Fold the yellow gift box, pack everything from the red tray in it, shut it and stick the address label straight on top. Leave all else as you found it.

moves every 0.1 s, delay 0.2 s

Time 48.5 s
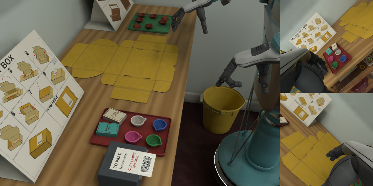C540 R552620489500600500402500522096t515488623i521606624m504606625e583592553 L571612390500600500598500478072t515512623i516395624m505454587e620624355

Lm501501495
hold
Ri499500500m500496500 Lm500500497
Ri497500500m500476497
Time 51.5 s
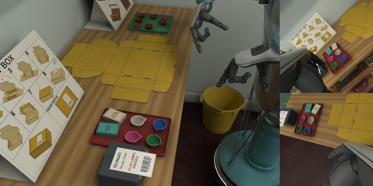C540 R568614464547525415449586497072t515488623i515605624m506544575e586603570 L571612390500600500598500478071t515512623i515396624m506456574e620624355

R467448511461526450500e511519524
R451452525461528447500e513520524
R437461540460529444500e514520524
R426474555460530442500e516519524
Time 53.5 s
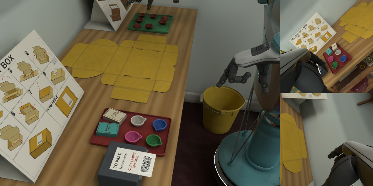C540 R505629565465588534408476467072t515488623i515605624m506544575e602612596 L571612390500600500598500478071t515512623i515396624m506456574e620623355

R529516517493507481500e505502505
R525512512495505483500e505502504
R521508509496503487500e503500503
R516506506496502490500e502501502
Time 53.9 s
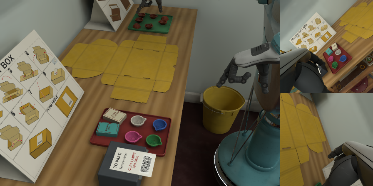C540 R519637572495596526402500479072t515488623i515605624m506544575e604613599 L571612390500600500598500478071t515512623i515396624m506456574e620623355

R511503504497501493500
R506502502
R502501500
hold
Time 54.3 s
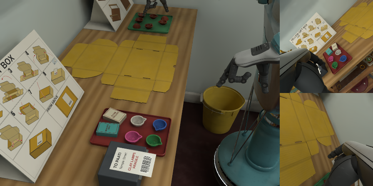C540 R524639574505597522402510480072t515488623i515605624m506544575e605614600 L571612390500600500598500478071t515512623i515396624m506456574e620624355

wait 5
L499501500501500500500
R500500500500500499500 L497502500
L494503500503500499500e497504501
L492504500504500499500e496505502
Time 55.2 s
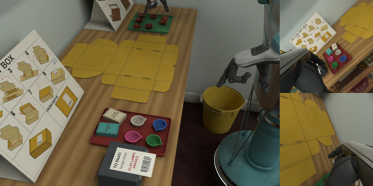C540 R524639574505597522402510480072t515488623i515605624m506544575e605613600 L571612390500600501598500478071t515512623i515396624m506456574e620624355

L490505501505500499500e494508503
L488507501505500499500e493509504
L485508502506501499500e493511504
L482510504507501499500e492512505
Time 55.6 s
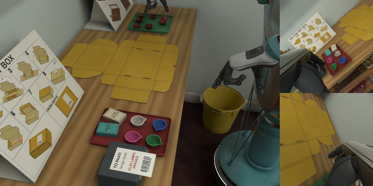C540 R524639574506597523403510480072t515488623i515605624m506544575e605613599 L567614390502600506597500478071t515512623i515396624m506456574e618627356

L480511505507501499500e490513506
L478512507508501499500e486513508
L475514510508502498500e484514509
L473515513507503498500e481513511
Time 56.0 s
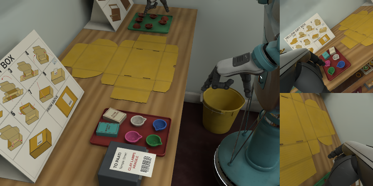C540 R524639574506597523403511480072t515488623i515605624m506544575e605613599 L560618392504599516597500476071t515512623i515396624m506456574e613632358

L471515516507503498500e480512512
L470516519507503498500e479512513
L468516523506504498500e476511515
L467516527504505499500e474509516
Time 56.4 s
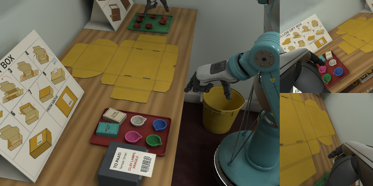C540 R524639574506597523403511480072t515488623i515605624m506544575e605613599 L548624399508596527596499472071t515512623i515396624m506456574e605636363

L468515531503506499500e474507517
L469514535502506499500e472504519
L469513538500506500500e472501520
L470513540498507500500e472499520
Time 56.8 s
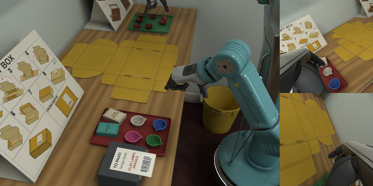C540 R524639574506597523403511480072t515488623i515605624m506544575e605613599 L535631410514594531594498465071t515512623i515396624m506456574e594639370

L471511541497507501500e472495520
L473509541496507502500e473493520
L476508540494507503500e474490520
L478507538492507503500e476487519
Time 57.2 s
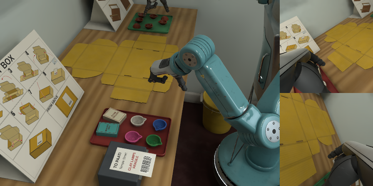C540 R524639574506597523403511480072t515488623i515605624m506544575e605613599 L523636427517595526589496455071t515512623i515396624m506456574e581636379

L480506536491506504500e478485519
L481505533491505505500e480484518
L483504529490505505500e482483516
L483503525490505506500e483482515
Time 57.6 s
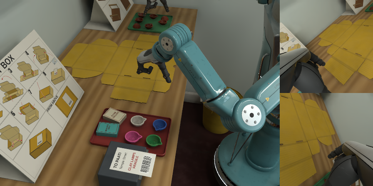C540 R524639574506597523403511480072t515488623i515605624m506544575e605613599 L514639442515598513585494448071t515512623i515396624m506456574e571630387

L484501521490504506500e486481514
L486501517490503506500e488482513
L488499514490503506500e490482511
L488500511490503506500e492484510
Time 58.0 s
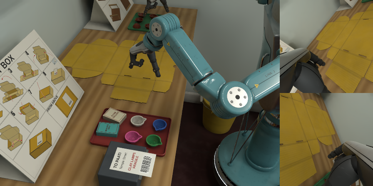C540 R524639574506597523403511480072t515488623i515605624m506544575e605613599 L506640451508600497582491443071t515512623i515396624m506456574e565622393

L489498508492502506500e493485509
L491498505493501505500e495488507
L493498504494501504500e496490506
L494499503495501503500e497492504
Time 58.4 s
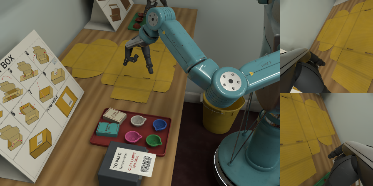C540 R524639574506597523403511480072t515488623i515605624m506544575e605613599 L501640455500599484581490442071t515512623i515396624m506456574e562616397

L496499502497501502500e498494502
L497499500
L499499500
hold
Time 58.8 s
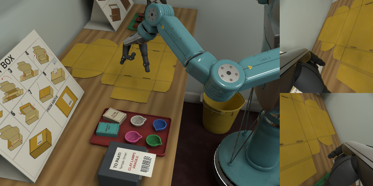C540 R524639574506597523403511480072t515488623i515605624m506544575e605614599 L499639456496597477580490441071t515512623i515396624m506456574e561613398

hold
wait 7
R499501500i500498501 L499501500i500502500
R495506501t500506502i500488502 L495506501t500494501i500507501
R491512502t500511501i500483501 L491512502t500489502i500512501
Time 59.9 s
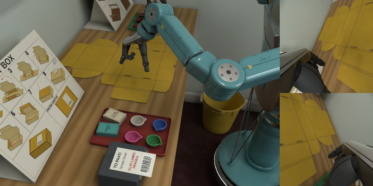C540 R524639574506597522403511480072t515488623i515605624m506544575e605614599 L499639456496597478580490441070t515512623i515397625m506456574e561613398

R488516503t500511501 L488516503t500488501
R487516503t500511500i500490500 L488516503t500487500
R488515503500500501500t500511500i500495500 L488515502499500501500t500490500i500506499
R488515502t500503500i500494500m500500499 L488515502t500498500i500501500
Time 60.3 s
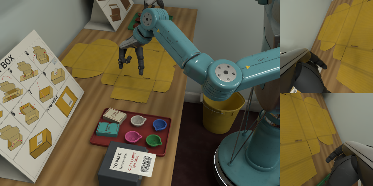C540 R520645575506597522403511480051t515500625i515588625m506544575e603616597 L494645457496597478580489441051t515499625i516410626m506456574e560616401

R488515502t500515500i501483499m500500497 L488516503t500486500i500516499m500500498
R488516503t500503500i500501500m500499500 L488516503t500496500i500502500m499500500
R488515502t500503499i500504500m500500501 L488515503i500501500m500500501
R488515503 L488515502i500495500m500500501
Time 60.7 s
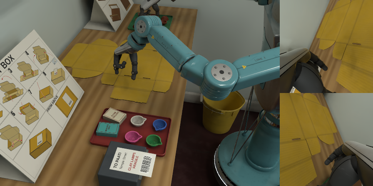C540 R515651576506597522403510480033t515512625i516575625m506544573e601618595 L489651458496597477580489441034t515488625i515420626m506456573e559618405

R488515503t500499500 L488515502
R488516503 L488515502
R488515502 L488515503
R489514502 L489515503500499501500
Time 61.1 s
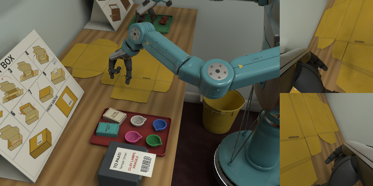C540 R510658577506597522403510480039t515510624i515584625m506544575e598620591 L484658459496597477580489441039t515490625i515416626m506456574e558620409

R493509501 L493509502
hold
hold
L500500500
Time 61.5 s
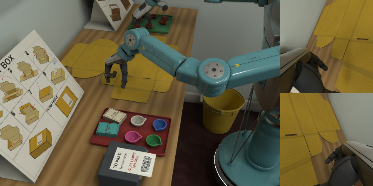C540 R507662578506597522403510480039t515510625i515584625m506544575e597621588 L481662459496597477581490442039t515490625i515416626m506456574e558621412

hold
R501507501 L500507501
R502519503 L501519502500501500500
R503526503500501500500 L502527503
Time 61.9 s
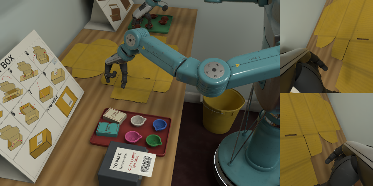C540 R507662577505597522402510480039t515510625i515584625m506544575e597622588 L481662460495597477581490442039t515490625i515416626m506456574e558622412

R503524502 L502524502
R505515500 L505515501
R509508499 L509507499
R515504497e512502513 L515503496
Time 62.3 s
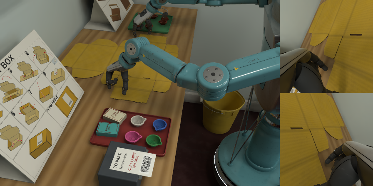C540 R508671578506597522402510481039t515510625i515584625m506544575e599626589 L482672460495597477580490441039t515490625i515416626m506456574e559626412

R523502495 L523502494
R530501493 L530502493i500501500e510502472
R535501493 L535501492
R537501492 L537501491i500502500
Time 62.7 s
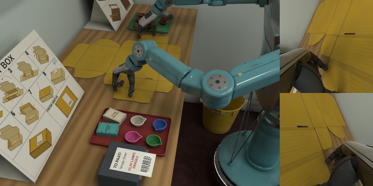C540 R517672576505597523402509481040t515510625i515585625m506544575e605628596 L491672459494597477581491441040t515490625i515415625m506456574e562628403

R537502492 L538501492
R537502492 L537502492
R537502492 L537502492
R536502492i500498501 L536501491
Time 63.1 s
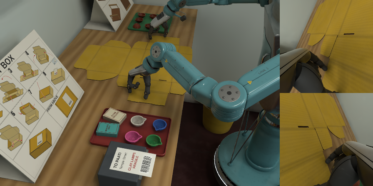C540 R532672573504597523402509481040t515510625i515585625m506544575e616629604 L506672455494597477581491441039t515491625i515415625m506456574e568629391

R535502493 L535501492500499498500i501502500
R530502494 L530501493
R523502496 L523502495
R515502497 L514502496
